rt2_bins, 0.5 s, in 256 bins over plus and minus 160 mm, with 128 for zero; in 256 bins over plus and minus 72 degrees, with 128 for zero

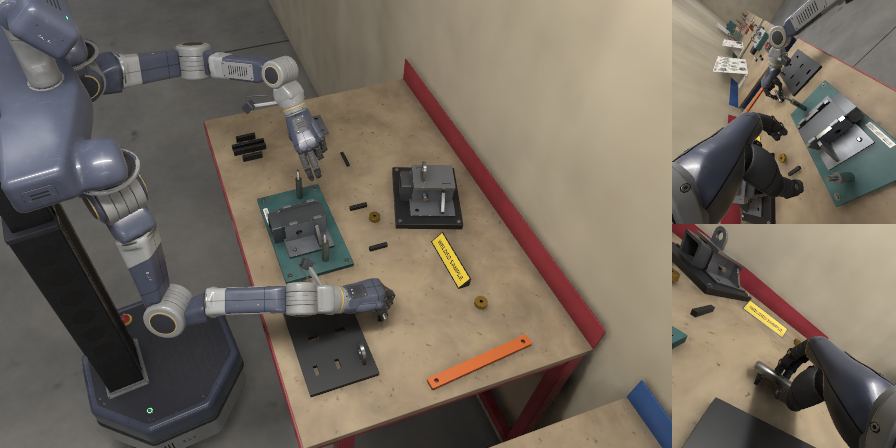R 552 -465 26, 42 -4 -91, 90 -10 42, 11, tips 15 32 124, 24 58 125, 6 58 125, -10 40 61, -21 39 55. L 537 -100 178, 21 -2 -98, 11 99 0, 73, tips 15 -3 124, 24 -91 125, 6 -91 126, -10 -40 66, -21 -39 60. Base. Camera 141 -1102 1197, 28 59 -76, 90 -43 0

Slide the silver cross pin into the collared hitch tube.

0 118 134 144 128 128 128 255 128 128 128 128 127 128 128 128 128 128 129 126 127 129 126 128 128 128 128 128 128 61 128 128 128 128 128 128 128 128 128 128 128 128 128 128 128 128 128 128
